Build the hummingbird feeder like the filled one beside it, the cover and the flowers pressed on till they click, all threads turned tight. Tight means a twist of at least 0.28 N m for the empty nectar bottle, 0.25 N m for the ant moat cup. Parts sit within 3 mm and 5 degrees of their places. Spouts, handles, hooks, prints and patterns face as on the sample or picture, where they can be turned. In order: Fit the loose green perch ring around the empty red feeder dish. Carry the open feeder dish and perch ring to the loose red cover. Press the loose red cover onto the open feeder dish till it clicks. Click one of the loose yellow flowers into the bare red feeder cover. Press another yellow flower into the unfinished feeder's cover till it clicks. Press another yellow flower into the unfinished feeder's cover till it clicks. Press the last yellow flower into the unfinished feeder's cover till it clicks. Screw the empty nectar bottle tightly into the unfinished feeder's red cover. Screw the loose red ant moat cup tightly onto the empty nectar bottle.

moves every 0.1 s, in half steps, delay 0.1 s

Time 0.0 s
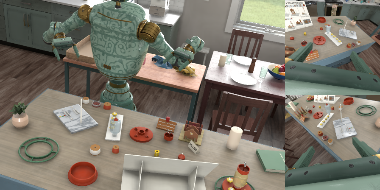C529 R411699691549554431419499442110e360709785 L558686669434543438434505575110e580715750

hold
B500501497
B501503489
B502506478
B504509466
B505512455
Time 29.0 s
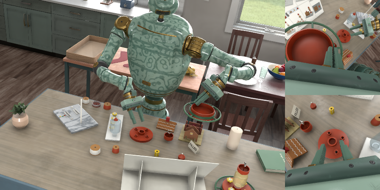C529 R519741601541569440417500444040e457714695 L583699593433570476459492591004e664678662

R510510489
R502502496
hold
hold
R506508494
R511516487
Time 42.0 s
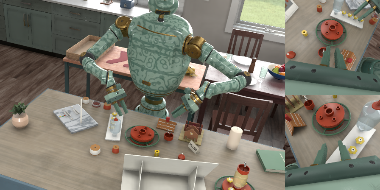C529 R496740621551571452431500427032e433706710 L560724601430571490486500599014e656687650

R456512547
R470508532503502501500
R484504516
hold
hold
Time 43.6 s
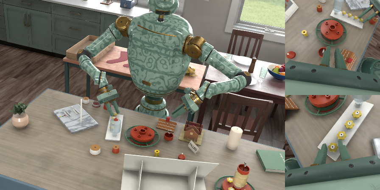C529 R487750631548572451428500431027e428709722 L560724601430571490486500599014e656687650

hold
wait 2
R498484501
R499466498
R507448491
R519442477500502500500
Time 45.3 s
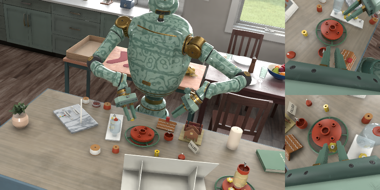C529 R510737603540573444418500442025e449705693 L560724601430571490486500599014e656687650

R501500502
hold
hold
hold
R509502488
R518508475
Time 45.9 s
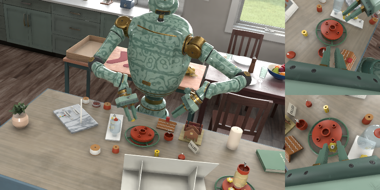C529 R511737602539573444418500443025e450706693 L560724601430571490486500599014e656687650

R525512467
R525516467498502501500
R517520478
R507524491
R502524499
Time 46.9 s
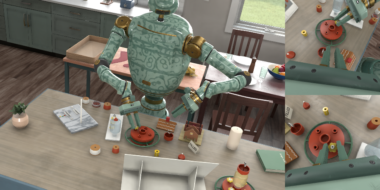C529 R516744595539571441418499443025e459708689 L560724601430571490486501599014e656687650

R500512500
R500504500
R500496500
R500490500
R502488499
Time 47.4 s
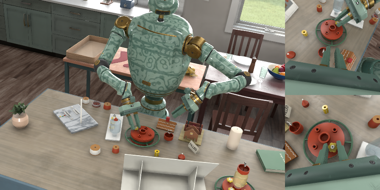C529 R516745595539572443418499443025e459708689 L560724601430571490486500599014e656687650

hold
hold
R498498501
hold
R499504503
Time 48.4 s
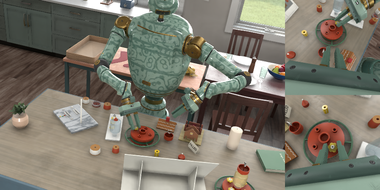C529 R516745595539572443418499443035e459708689 L560724601430571490486500599014e656687650

hold
R500496500
R501484502
R498468504
R486454511500498500500
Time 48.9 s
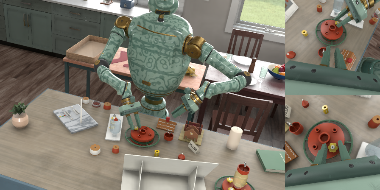C529 R516744595539572443418500443032e459707689 L560724601430571490486500599014e656687650

R472452523502494499500
R446476546501490497500
R425504565499488498500
R410520576499486498500
R414522574499486498500
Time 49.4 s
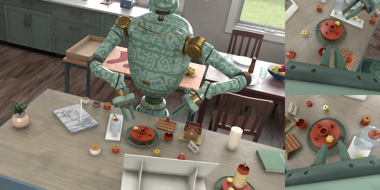C529 R506737603543572445421500439032e446706695 L560724601430571490486500599014e656687650

R427520564499486498500
R440518556499488498500
R456512540501492497500
R471508526
R484504512500498500500
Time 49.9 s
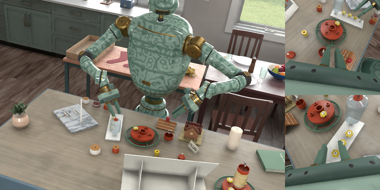C529 R488741619549571449428500431032e432706712 L560724601430571490486500599014e656687650

hold
hold
hold
R501510502
R501520502
R501526502
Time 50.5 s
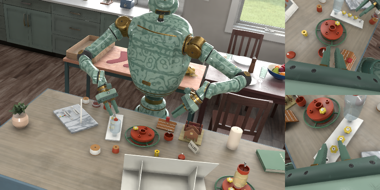C529 R486742620549571449428500430032e431706714 L560724601430571490486500599014e656687650

R501528502
R501524502
R499520503
hold
hold
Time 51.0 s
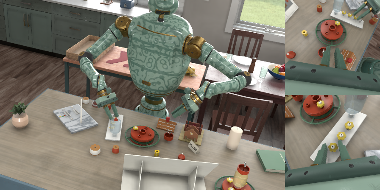C529 R486749620549571449428500430032e432709715 L560724601430571490486500599014e656687650

hold
R500498500500500500468
hold
hold
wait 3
R500484500
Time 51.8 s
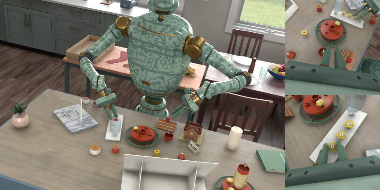C529 R486750620549571449428500430025e432709715 L560724601430571490486500599014e656687650

R502464499
R510444494e496486486
R526436485500502500500
R556442465500504500500
R585458447500506500500
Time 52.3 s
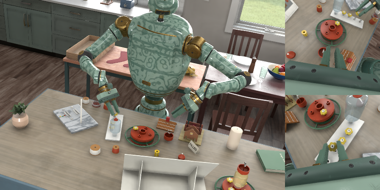C529 R488740619549571449428500431025e432707712 L560724601430571490486500599014e656687650

R601468438500508500500
R602474437498508501500
R603484439498508501500
R598500442498508501500
R585514447498508501500
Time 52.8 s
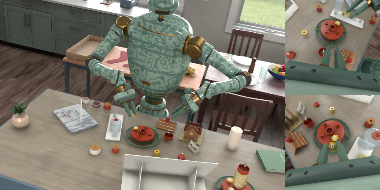C529 R513732604546571446424500435025e448704693 L560724601430571490486500599014e656687650

R567522460500506500500
R546520472499504498500
R529516483
R514510492498502501500
hold
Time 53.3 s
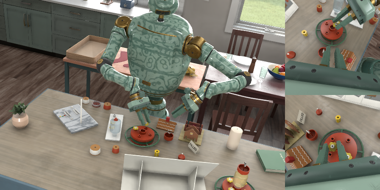C529 R529736594544570444421501438025e464704684 L560724601430571490486500599014e656687650

hold
R499500503
R502500499
R510506489
R519510477
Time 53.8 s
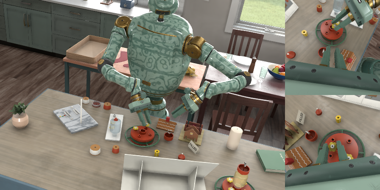C529 R529737593543571444421500439025e465704684 L560724601430571490486500599014e656687650

R524516470e536482479
R525518467
R516520476
R508522490
R502524499
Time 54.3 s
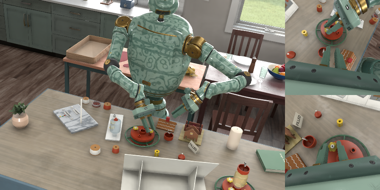C529 R535742586543571444421500439025e474701680 L560724601430571490486500599014e656687650

R498526501
R499526503
R499534503
R499536503
R498534501
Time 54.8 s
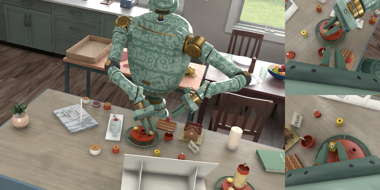C529 R535744587544568442421499439025e475703681 L560724601430571489486501599014e656687650

R499516498
R499506498
R499498498
R499494498
R500492500e494488494
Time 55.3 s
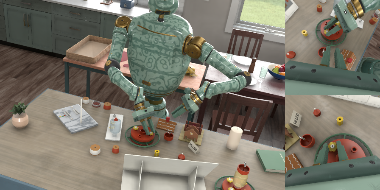C529 R535745586544570444421500439025e475703680 L560724601430571490486500599014e656687650

hold
hold
hold
R498504501
R498508501
hold
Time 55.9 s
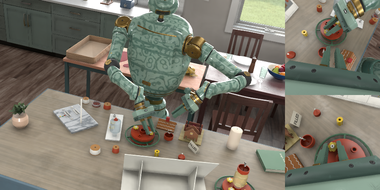C529 R535745586543571444421500439025e475701680 L560724601430571490486500599014e656687650

R499504503500500500510
R499504503503500501507
hold
hold
R500496500
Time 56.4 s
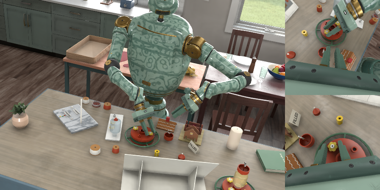C529 R535746587543571444421500439032e475702680 L560724601430571490486500599014e656687650

R500482500
R498466501
R483454507500502500500
R464452517499504498500
R431472532499508498500
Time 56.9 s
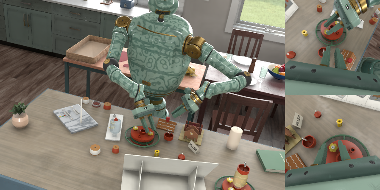C529 R534740587543571444421500439032e472700679 L560724601430571490486500599014e656687650

R404498545499512498500
R390516554499512498500
R386518556499512498500
R388518555500512500500
R393516551500512500500
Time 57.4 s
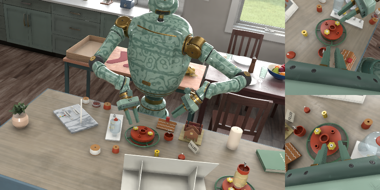C529 R510738598538570439415500447032e449704691 L560724601430571490486500599014e656687650

R404516545500512500500
R422512537499510498500
R444508526
R465506519500504500500
R483504507
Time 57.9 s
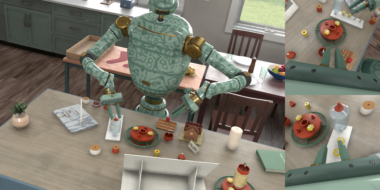C529 R487741608533569435411500455032e435706707 L560724601430571490486500599014e656687650

R495500503
hold
hold
R501510502
R501520502
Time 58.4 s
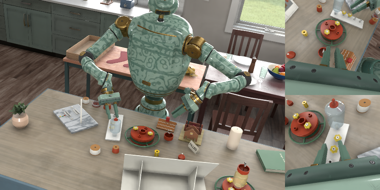C529 R485742609532569435410500456032e434706709 L560724601430571490486500599014e656687650

R501528502
R501528502
R501526502
R501518502
R501510502
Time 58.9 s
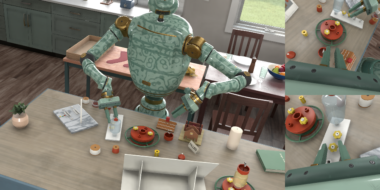C529 R485749610532569435410500456032e435709710 L560724601430571490486500599014e656687650

hold
R500500500
R500500500500500500468
hold
hold
hold
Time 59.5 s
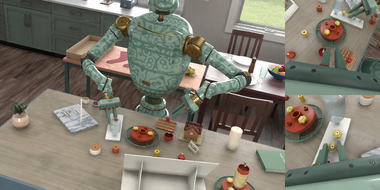C529 R485750610532569435410500456026e436709710 L560724601430571490486500599014e656687650

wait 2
R498482501
R500462500
R505440497
R514422492500502500500
R532410479502506499500
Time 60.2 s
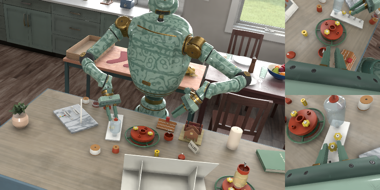C529 R486743609532569435410500456025e434707709 L560724601430571490486500599014e656687650

R552406467500510500500
R575424453500512500500
R590454447500512500500
R595496444498512501500e575480426
R586534449498512501500e568478439
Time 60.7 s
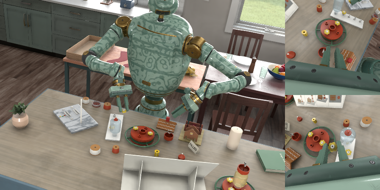C529 R501724600527570433407501463025e443698693 L560724601430571490486500599014e656687650

R567554460497510499500e558484456
R546556472497508499500e545490471
R529548483498506501500e533492481
R516532488e521492485
R509516495500502500500e509494492
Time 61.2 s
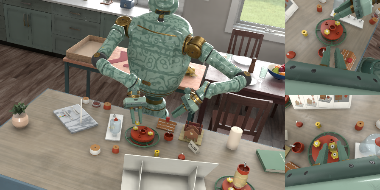C529 R517735590521569431404500471025e457694682 L560724601430571490486500599014e656687650

R502506499
hold
hold
R506504487
R511510472
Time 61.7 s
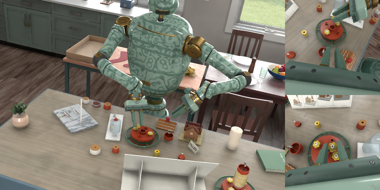C529 R518737590520569431404500472025e458694680 L560724601430571490486500599014e656687650

R514514464e540492481
R513516462e540486481
R508518474e531492486
R505524488
R502526499
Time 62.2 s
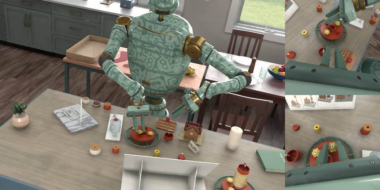C529 R521741581520569431404500472025e467692677 L560724601430571490486500599014e656687650

R498526501
R499524503
R499532503
R500524500
R500522500
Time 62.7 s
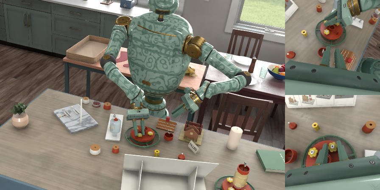C529 R521745581520568430404500472026e469695677 L560724601430571490486501599014e656687650

R500514500
R500506500
R500498500
R500492500
R500490500
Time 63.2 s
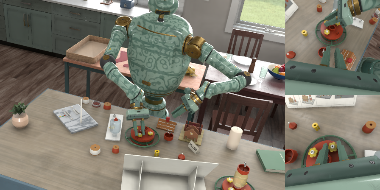C529 R521745581520569430404500472025e469694677 L560724601430571490486500599014e656687650

hold
hold
hold
R501504502
R501508502
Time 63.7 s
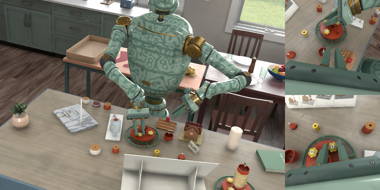C529 R521744581520569431404500472025e469694677 L560724601430571490486500599014e656687650

R501506502
R499502503500500500510
R499502503500500500507
R500498500
R500484500
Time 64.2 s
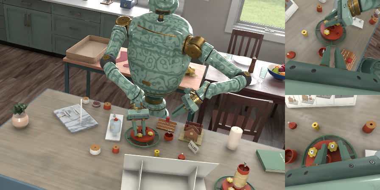C529 R521746581520569430404500472032e469695677 L560724601430571490486500599014e656687650

R499468503
R493452511
R483446526
R465462555500498500500
R447484583500496500500
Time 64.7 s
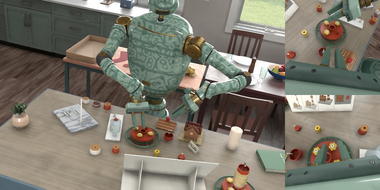C529 R519736585520569430404500472032e463691677 L560724601430571490486500599014e656687650

R431502592499494498500
R421510586499494498500
R410518556502494499500e418500565
R407524523500494500500e438494553
R414526495500494500500
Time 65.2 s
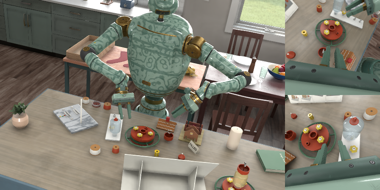C529 R499737603524568430405500468032e438691692 L560724601430571490486500599014e656687650

R430526481
R450516478500498500500
R468510484
R484504493
hold
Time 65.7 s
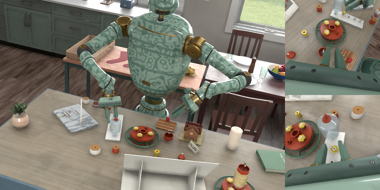C529 R485741599526568431406500465032e433690697 L560724601430571490486500599014e656687650

R500500500
hold
R500502500
R503510501
R504520502
R504526502
R502528503
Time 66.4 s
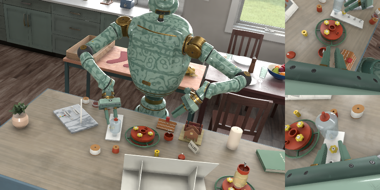C529 R485744599525568431406500466032e434692697 L560724601430571490486500599014e656687650

R501524502
R501518502
R501510502
hold
hold
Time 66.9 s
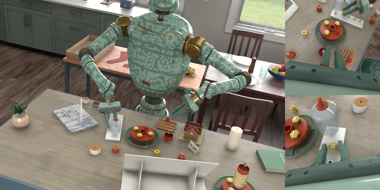C529 R486749599525568431406500466032e435695697 L560724601430571490486500599014e656687650

R500500500500500500468
hold
hold
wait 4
R500484500
R499466503
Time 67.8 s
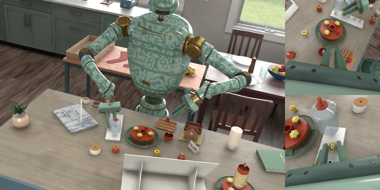C529 R485749599525568431406500466025e435695697 L560724601430571490486500599014e656687650

R504446511
R513440530
R531454561500498500500e469482523
R550478584e475500529
R579492571500496500500e502514508
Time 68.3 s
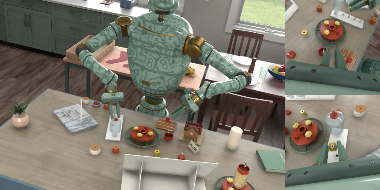C529 R490738608526568431406500465025e430690700 L560724601430571490486500599014e656687650

R601496538e530494464
R610496502500496500500e548426411
R603498478e563396395
R585498471500498500500e573412411
R576500476500498500500e570454438
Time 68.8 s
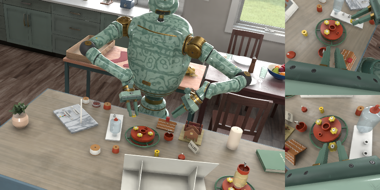C529 R515737612528567432407500463025e438680687 L560724601430571490486500599014e656687650

R560498483
R544496488
R524498493
hold
hold
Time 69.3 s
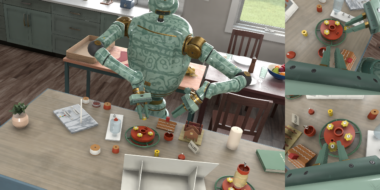C529 R526737608528568432408500462025e451675678 L560724601430571490486500599014e656687650

hold
R506504487
R514510473
R519514465
R519518465
